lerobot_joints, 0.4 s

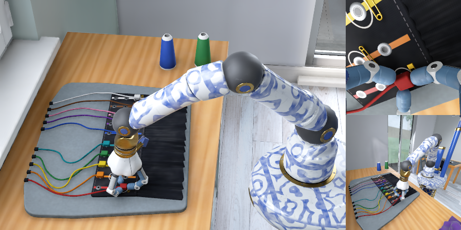R joints -19 39 -25 93 21 46 -125, 590 7 27, 11 -1 -99, -36 93 -5, 20, tips 0 -18 131, 15 9 131, -16 10 131. Torso joints 519. Camera 545 1085 1245, -7 -75 -66, -99 11 -2
{"j1.pos": -18.9, "j2.pos": 39.1, "j3.pos": -25.1, "j4.pos": 92.9, "j5.pos": 20.9, "j6.pos": 46.2, "j7.pos": -125.2, "grip.pos": 14, "thumb_x.pos": 0.0, "thumb_y.pos": -18.4, "thumb_z.pos": 130.8, "index_x.pos": 15.0, "index_y.pos": 9.2, "index_z.pos": 130.9, "middle_x.pos": -15.9, "middle_y.pos": 9.8, "middle_z.pos": 131.5, "t1.pos": 519.4}

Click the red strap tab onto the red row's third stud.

{"j1.pos": -18.9, "j2.pos": 38.3, "j3.pos": -25.3, "j4.pos": 92.6, "j5.pos": 20.3, "j6.pos": 47.3, "j7.pos": -124.9, "grip.pos": 21, "thumb_x.pos": 0.0, "thumb_y.pos": -22.5, "thumb_z.pos": 131.0, "index_x.pos": 19.0, "index_y.pos": 11.2, "index_z.pos": 131.9, "middle_x.pos": -19.9, "middle_y.pos": 11.8, "middle_z.pos": 132.5, "t1.pos": 519.6}
